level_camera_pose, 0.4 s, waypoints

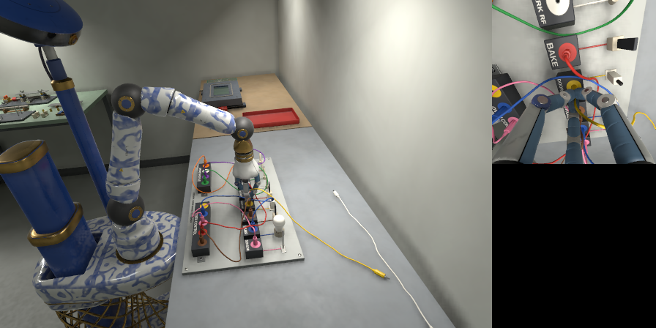R -37 619 810, 1 100 0, 83 -1 -56, 0, tips 0 -6 146, 7 3 146, -8 5 147. Base. Camera 702, -4 52 85, 100 7 0
R491655453501600500583499444000t500500500i500500500m500500500 B500500500

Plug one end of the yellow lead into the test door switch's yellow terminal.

R491656452500600499583500444012t500509492i484492486m516491486
